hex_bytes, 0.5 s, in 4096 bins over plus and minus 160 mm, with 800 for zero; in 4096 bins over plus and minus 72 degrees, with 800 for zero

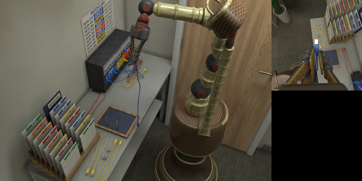R -18 911 1144, -26 88 -41, -86 -1 51, 10. Camera 2308, 0 71 71, 100 0 0

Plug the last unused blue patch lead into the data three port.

800800800800800800FFF
